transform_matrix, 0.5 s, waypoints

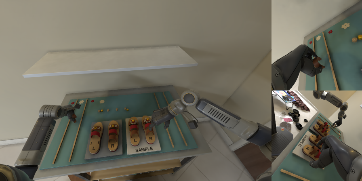R 399 -100 139, 0 0 -100, -17 99 0, 43, tips 15 7 125, 15 87 125, 7 43 74, -10 40 66, -22 39 59. L 495 445 56, 0 0 -100, -91 -42 0, 21, tips 15 -21 124, 15 -70 125, 6 -44 70, -10 -40 62, -21 -39 56. Base. Camera 116 5 669, 73 4 -68, 5 -100 0
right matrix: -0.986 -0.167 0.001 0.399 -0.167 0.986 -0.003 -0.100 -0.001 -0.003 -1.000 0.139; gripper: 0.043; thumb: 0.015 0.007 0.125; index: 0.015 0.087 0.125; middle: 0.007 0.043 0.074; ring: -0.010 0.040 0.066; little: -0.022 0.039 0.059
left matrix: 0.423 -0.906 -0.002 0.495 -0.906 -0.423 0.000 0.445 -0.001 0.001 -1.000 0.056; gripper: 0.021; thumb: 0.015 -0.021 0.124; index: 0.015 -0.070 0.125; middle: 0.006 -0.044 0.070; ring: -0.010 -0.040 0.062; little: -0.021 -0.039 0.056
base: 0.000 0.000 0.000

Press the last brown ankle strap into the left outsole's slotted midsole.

right little: -0.021 0.039 0.059
left matrix: 0.251 -0.968 -0.002 0.479 -0.968 -0.251 0.001 0.425 -0.001 0.002 -1.000 0.085; gripper: 0.006; thumb: 0.016 -0.040 0.119; index: 0.017 -0.053 0.121; middle: 0.006 -0.044 0.065; ring: -0.010 -0.041 0.057; little: -0.021 -0.041 0.053
